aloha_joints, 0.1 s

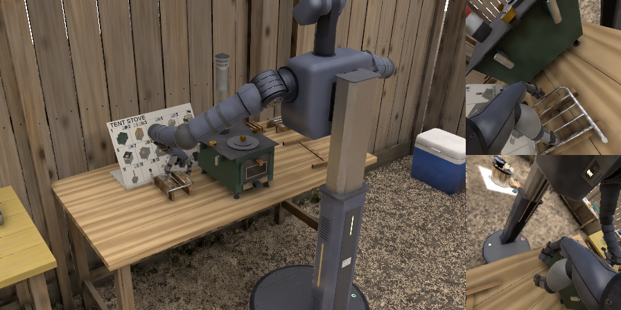R joints 50 66 -55 123 112 -88 -77, 318 -220 1026, -2 0 -100, -64 77 1, 32, tips 15 23 124, 24 70 125, 6 70 125, -10 40 66, -22 39 59. L joints 39 46 -52 61 93 -73 -95, 506 352 794, 1 13 -99, 5 99 13, 89, tips 14 5 125, 24 -98 126, 6 -99 126, -10 -40 66, -22 -39 59. Torso joints 781. Base. Camera -1136 1202 1836, 73 -51 -46, -57 -82 1
[0.689, 0.802, -0.907, 1.063, 1.620, -1.266, -1.651, 0.92, 0.014, 0.005, 0.125, 0.024, -0.098, 0.126, 0.006, -0.099, 0.126, -0.010, -0.040, 0.066, -0.022, -0.039, 0.059, 0.871, 1.152, -0.967, 2.145, 1.962, -1.540, -1.339, 0.33, 0.015, 0.023, 0.124, 0.024, 0.070, 0.125, 0.006, 0.070, 0.125, -0.010, 0.040, 0.066, -0.022, 0.039, 0.059, 0.781, 0.000, 0.000, 0.000]

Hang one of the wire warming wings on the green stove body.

[0.675, 0.764, -0.907, 0.998, 1.612, -1.238, -1.689, 0.93, 0.015, 0.006, 0.124, 0.024, -0.098, 0.125, 0.006, -0.099, 0.126, -0.010, -0.040, 0.065, -0.021, -0.039, 0.059, 0.871, 1.152, -0.967, 2.144, 1.963, -1.540, -1.340, 0.33, 0.015, 0.023, 0.124, 0.024, 0.071, 0.125, 0.006, 0.071, 0.125, -0.010, 0.041, 0.066, -0.021, 0.039, 0.059, 0.781, 0.000, 0.000, 0.000]
